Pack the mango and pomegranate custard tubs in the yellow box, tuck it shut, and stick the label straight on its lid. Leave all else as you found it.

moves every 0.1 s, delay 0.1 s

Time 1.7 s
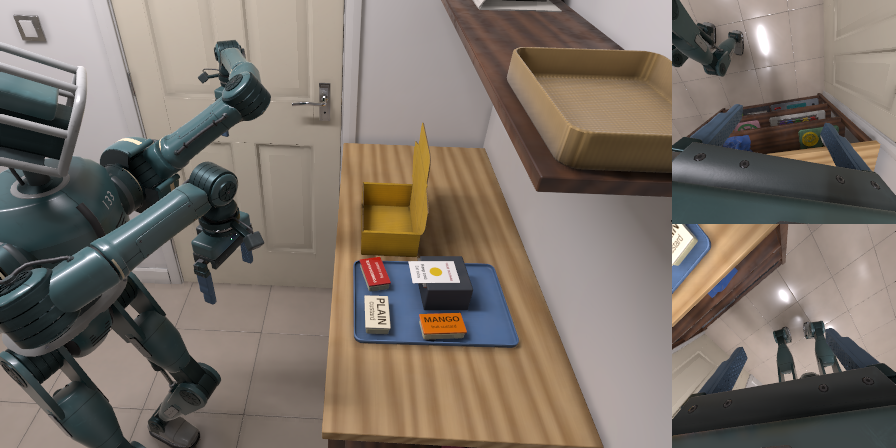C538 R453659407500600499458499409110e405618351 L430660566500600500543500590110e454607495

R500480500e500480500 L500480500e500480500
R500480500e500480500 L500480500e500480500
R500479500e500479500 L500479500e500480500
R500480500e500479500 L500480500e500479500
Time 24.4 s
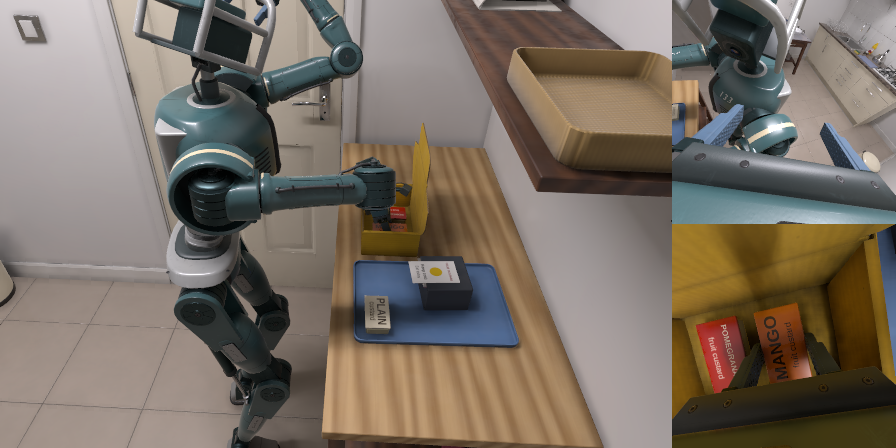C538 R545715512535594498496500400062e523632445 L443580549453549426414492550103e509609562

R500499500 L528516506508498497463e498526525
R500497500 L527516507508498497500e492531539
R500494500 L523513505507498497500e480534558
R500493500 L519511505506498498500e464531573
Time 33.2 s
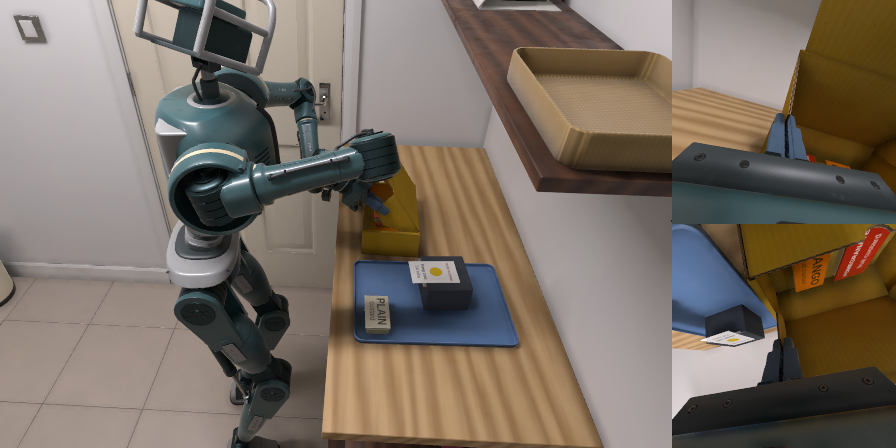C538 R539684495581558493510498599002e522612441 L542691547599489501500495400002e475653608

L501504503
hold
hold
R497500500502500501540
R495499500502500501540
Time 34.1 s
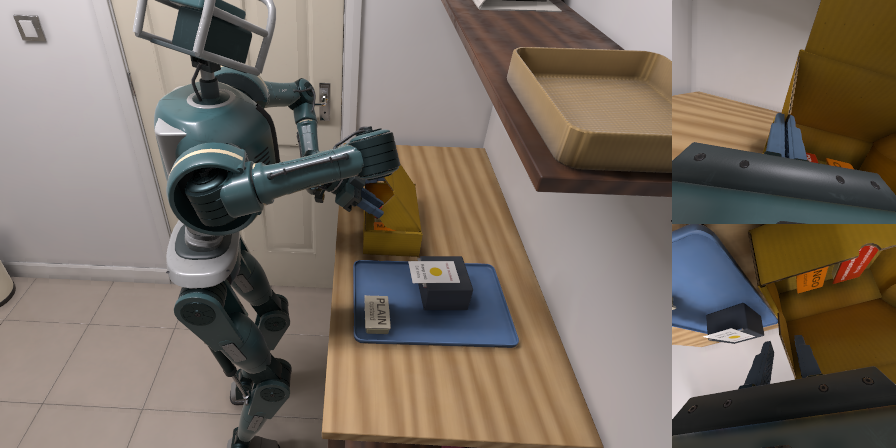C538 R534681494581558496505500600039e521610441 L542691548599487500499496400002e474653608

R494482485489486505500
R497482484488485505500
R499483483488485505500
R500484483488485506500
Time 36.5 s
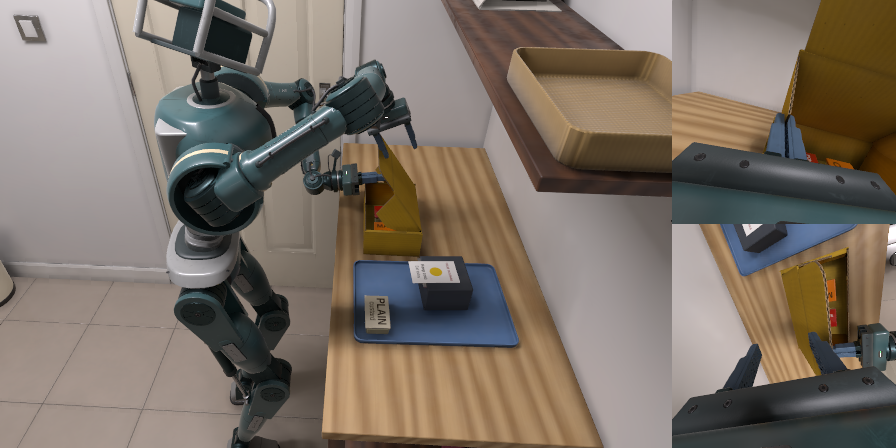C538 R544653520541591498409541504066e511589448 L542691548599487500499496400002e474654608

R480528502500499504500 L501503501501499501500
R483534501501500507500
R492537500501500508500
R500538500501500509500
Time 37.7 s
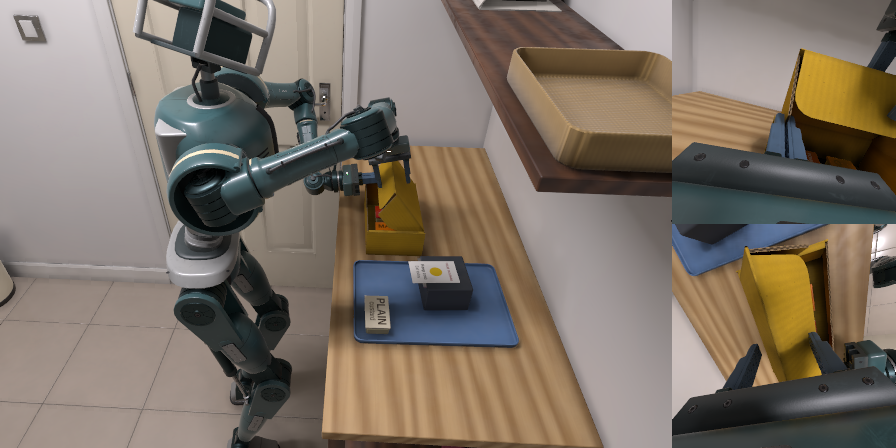C538 R545678520524597499403524503067e518605450 L542692548599488500500497400002e474654608

hold
R503502500500500499469 L500501500
R504504500500499498500
R505506500500499497500
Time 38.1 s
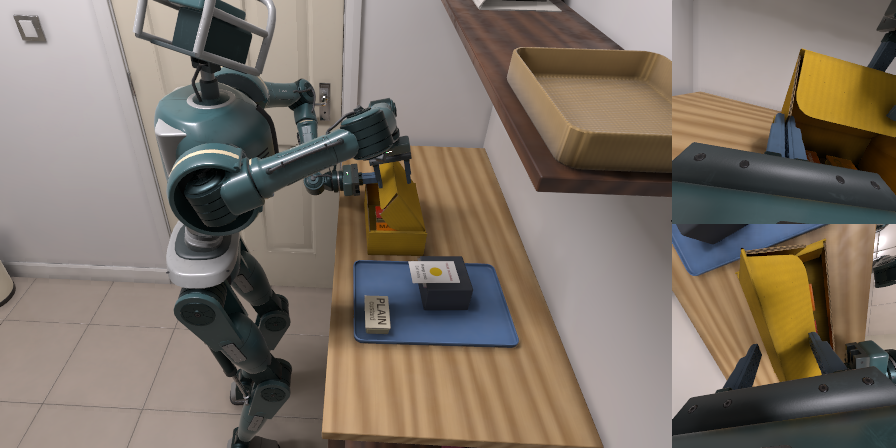C538 R545679520524597499403524503067e518605450 L542692548599488501500497400002e474654608

R505506500500499497500
R503504500500499498500
R502502500
hold
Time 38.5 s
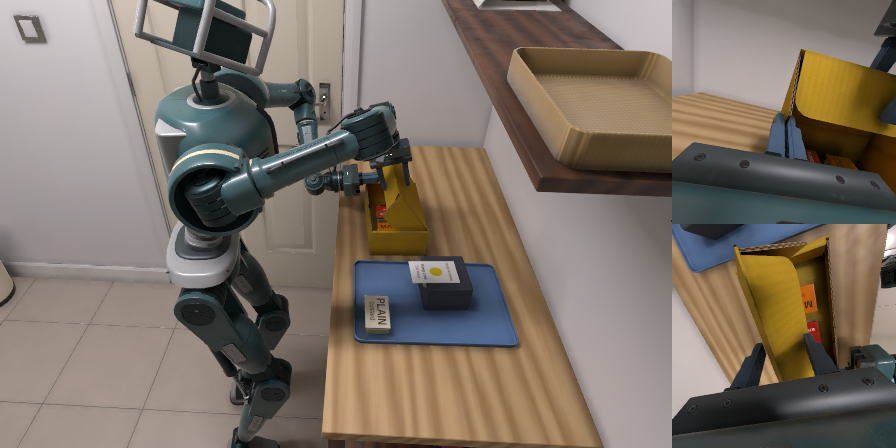C538 R546681520527596500404527501050e518605450 L543692548599488501501498400002e474654607

hold
hold
hold
L500500500500500500516
hold
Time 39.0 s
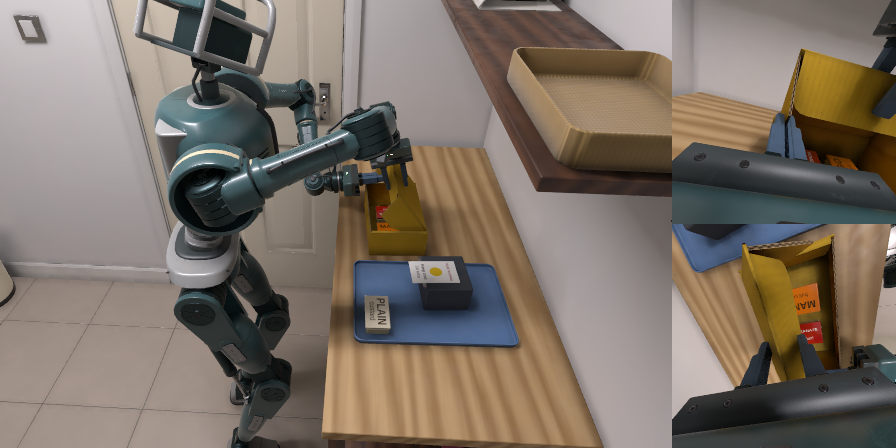C538 R547680520528596500404528501037e518605450 L542692548599487501501498400002e474654607

hold
hold
L497500500e501498500
L492501501500501500500e499497501
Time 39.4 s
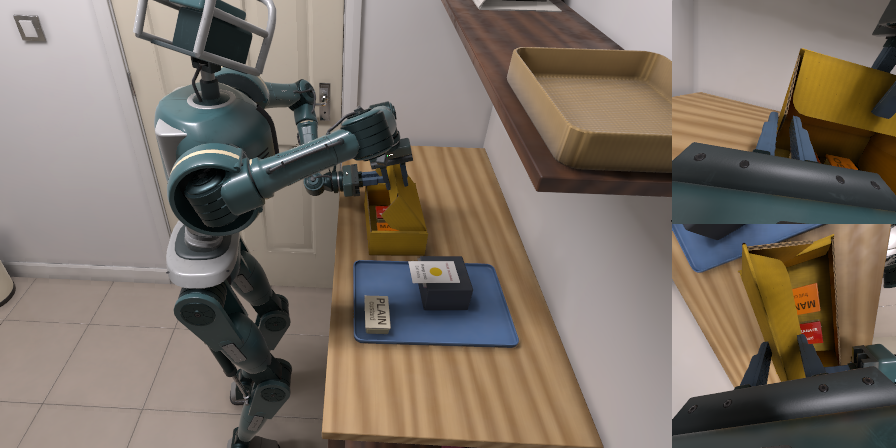C538 R547680520528596500404528501037e518605450 L542692548599487501501498400018e475654607

L484501501
L474502503500501500500e483505508
L472501511e474502514
L479498525501501500500
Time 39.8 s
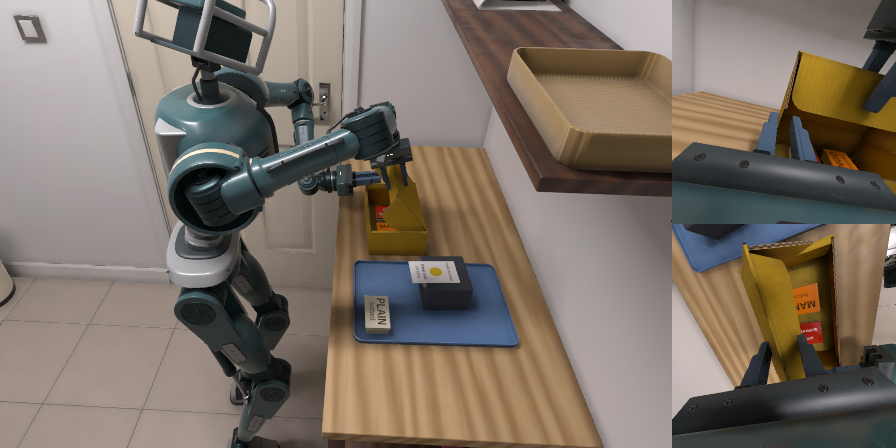C538 R547680520528596500404528501037e518605450 L536692548599488500499498400018e472654609

R498502500500500499500 L489494535
R497504500500500496500 L496493539e463480519
R494507501500500492500 L499494533
R491510501500500488500 L500496524
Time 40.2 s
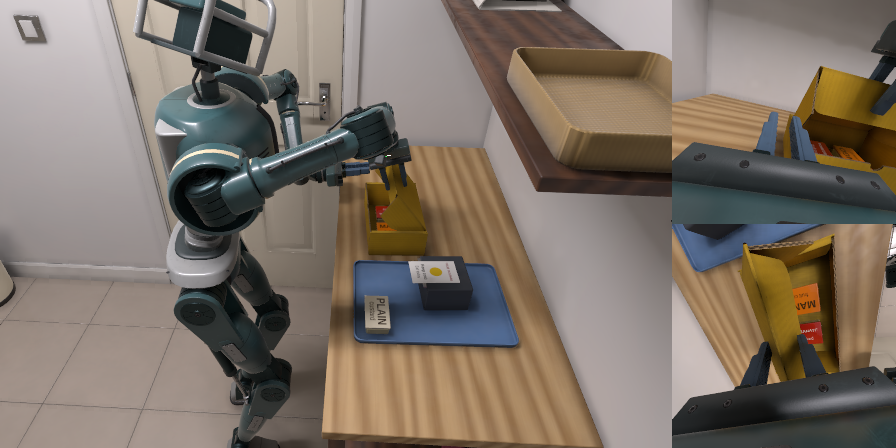C538 R547681520530595500405530501037e518604450 L530691561599488499498498400018e457648617

R489512501500500485500 L501497513
R490514500499500484500
R490514500499500484500e495502517 L500499501
R491515500500500483500e498511516 L500500500
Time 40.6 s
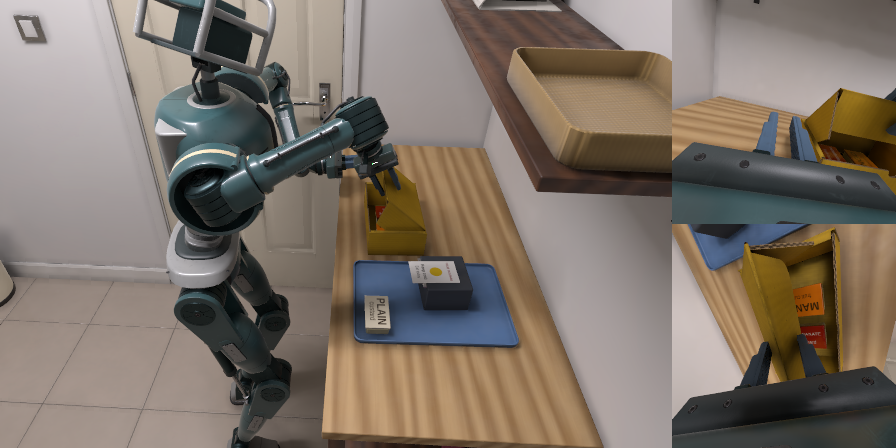C538 R543685520549587499413549501037e515601455 L530689568599488499498499400018e452645619

R492516500500500484500e500518516
R493516500500500484500e501523516
R495514500500500486500e501522514
R496510500500500489500e500518511
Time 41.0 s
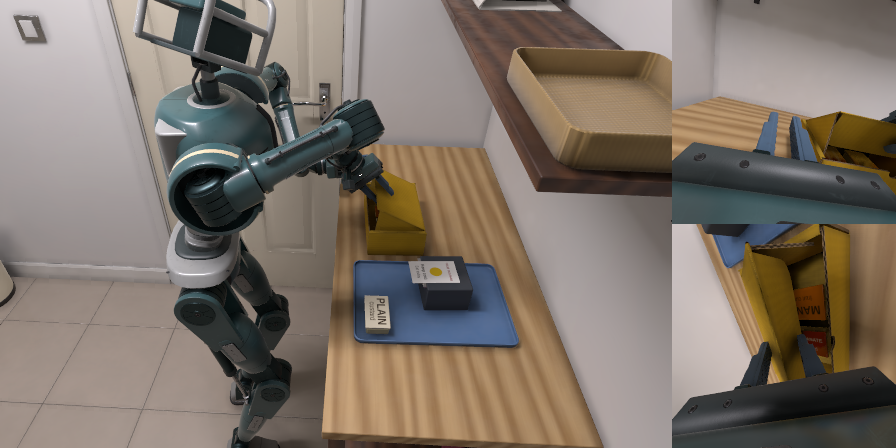C538 R540692520571570499430571501037e515609463 L530689568599488499498499400018e452645619

R498506500500500494500e500512506
R499503500500500498500e501507501
hold
hold
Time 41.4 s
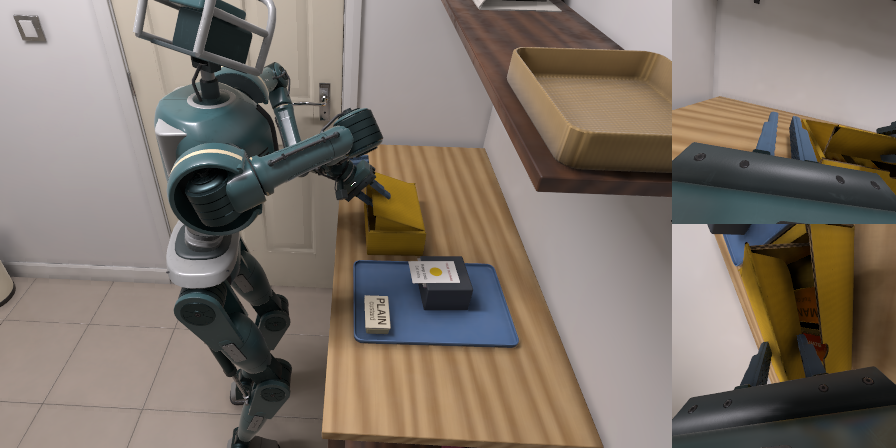C538 R539694520577564499436577501037e515612465 L530690568599488499498499400018e452645619

R498500501500500504518
R497500501500500507500e506505490
R495499500500500512500e510509482
R495499499500501515500e510506479
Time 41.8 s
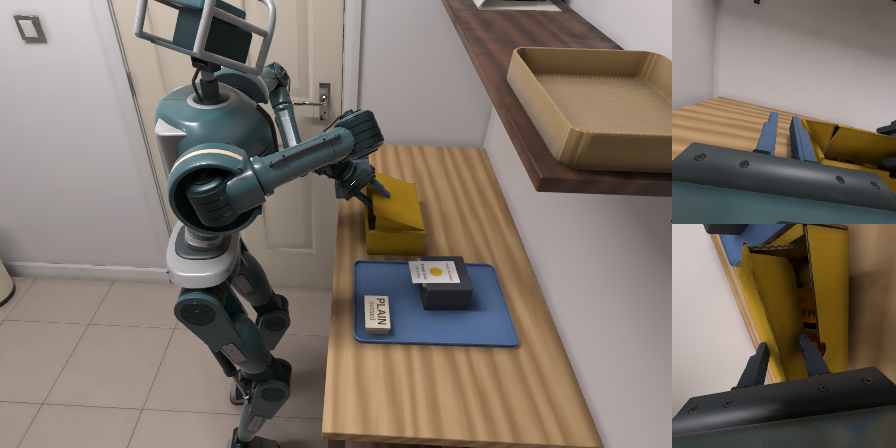C538 R538694520572569499431572500051e517614461 L530689568599488499498499400018e452645619

R497497499500500517500e508503480
R497497500501500518500
R497497500501500518500
R497499500501500518500
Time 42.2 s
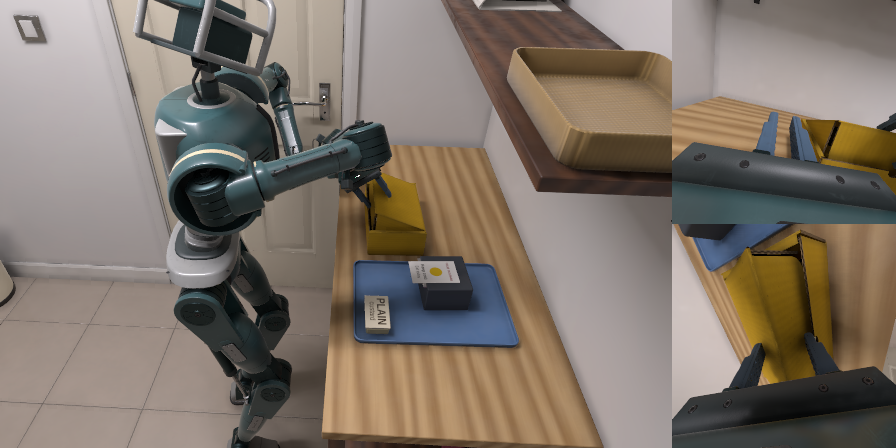C538 R536693520553585499415553501056e520615453 L530690568599488499498499400018e452645619

R497501500500500518500
R497503500500500518500
R497505500500500518500
R496507500500500518500
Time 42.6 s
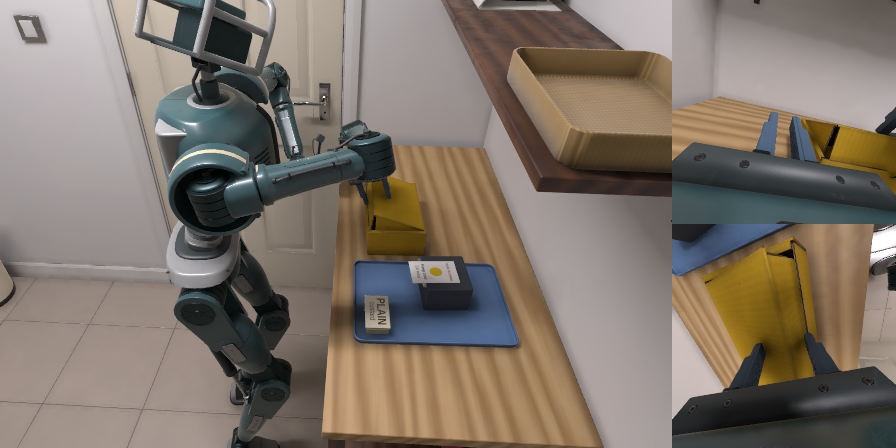C538 R535693520529596500404529501055e522619449 L530689568599488499498499400018e452645619

R496509500500500518500
R497511499501500518500
R498511499500500517500
R498512499500500516500
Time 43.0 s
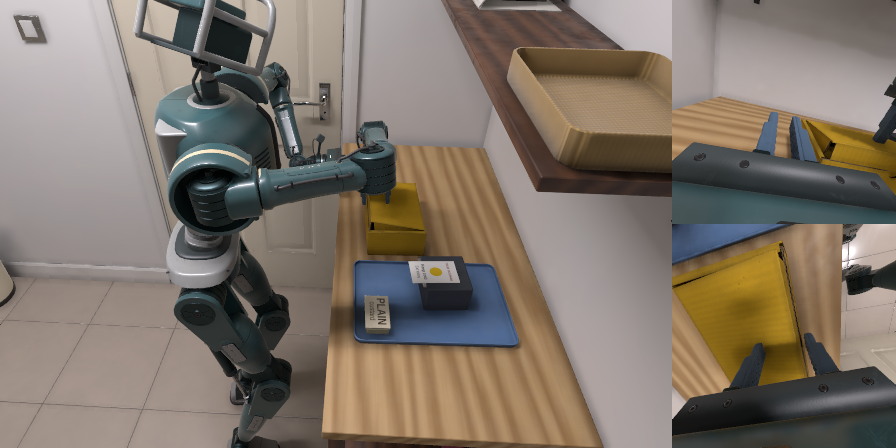C538 R533695520506600500400506501055e523624447 L530689568599488499498499400018e452645619

R499512500500500511500
R499511500500500506500
R499508500
hold
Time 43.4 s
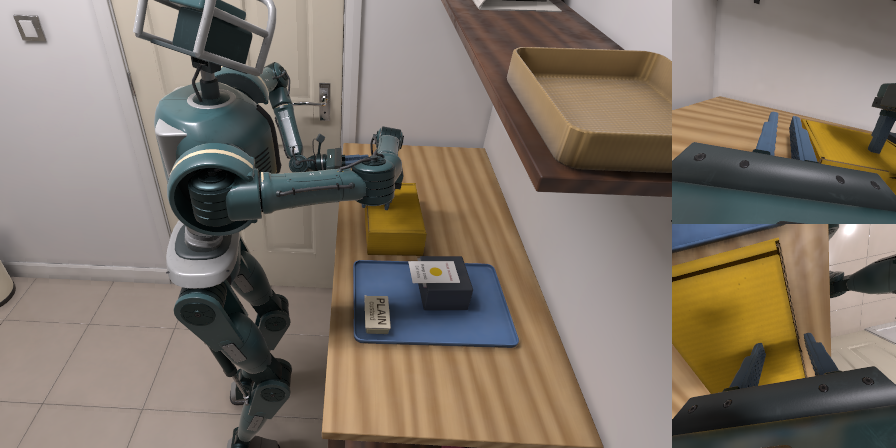C538 R533699520490599501401490501055e523630448 L530689568599488499498499400018e452645619

hold
R499499499
R500491499
R501478496501503502500
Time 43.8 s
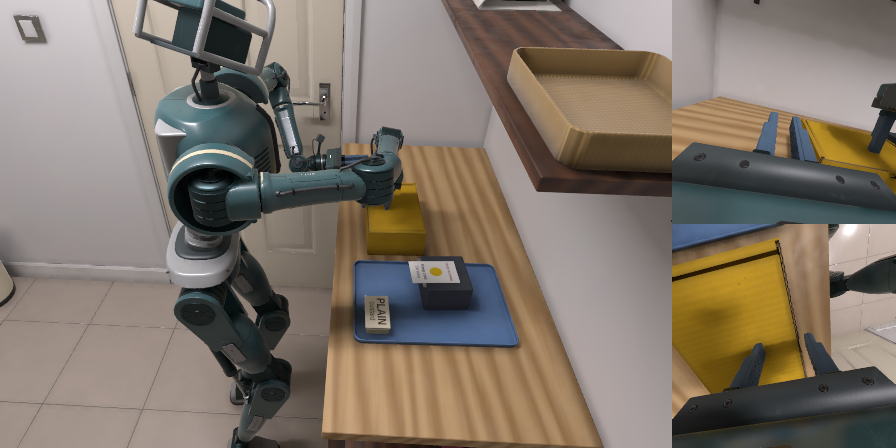C538 R533698520490599501401490501055e523629448 L530690568599488499498499400018e452645619

R501470492503506503500
R502478486505511505500
R503491481507515506500
R504498479509517507500
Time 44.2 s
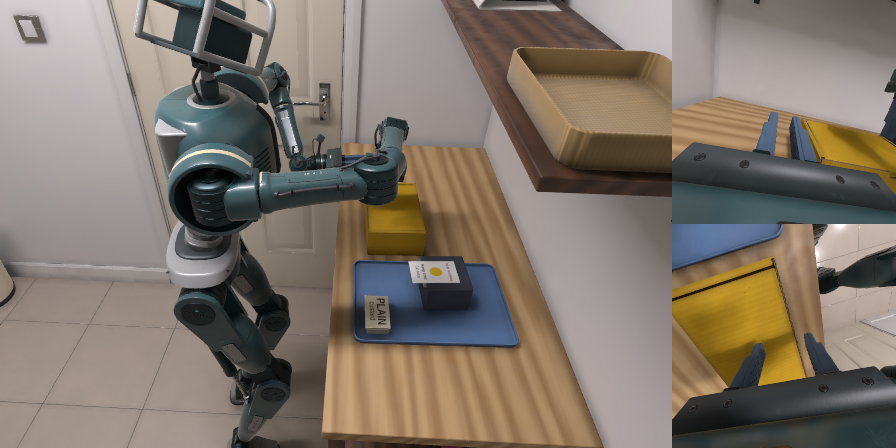C538 R533689517486599506401486509055e524626441 L530689568599488499498499400018e452645619

R504499478509516508500
R504500478509516508500
R504500479509516507500
R504499479509517507500
